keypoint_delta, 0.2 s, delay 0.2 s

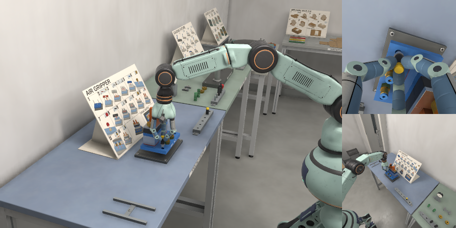R -11 667 1267, -1 100 -1, -85 0 53, 8, tips 0 -12 146, 10 6 146, -11 6 146. Base. Camera 768, 1 41 91, 100 -3 0

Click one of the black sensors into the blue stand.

R501506500504501500496500505t500520488i475485480m526487481 B500500500
